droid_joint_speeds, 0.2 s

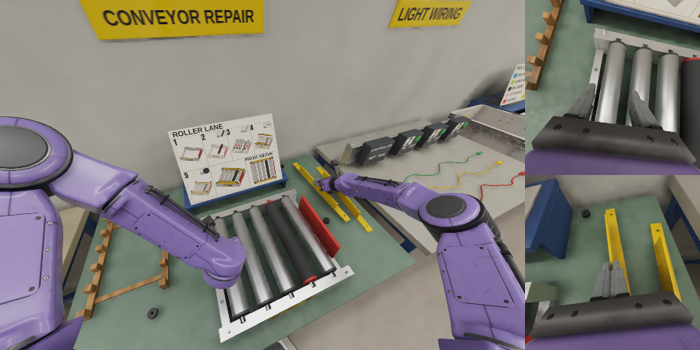R joints 96 28 38 59 15 -11 108, 751 -243 59, 68 35 -64, 46 -89 0, 5. L joints 129 20 45 142 41 85 120, 381 137 134, 53 24 -81, 41 -91 0, 59. Torso joints 763. Base. Camera 134 3 684, 72 3 -69, 4 -100 0

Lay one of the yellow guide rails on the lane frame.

[0.87, 0.01, -0.53, 0.59, -0.10, -0.04, 0.55, 1.00, -0.01, -0.01, 0.00, 0.00, -0.01, 0.00, 0.01, 0.37, 0.003, 0.000, 0.000, 0.00]
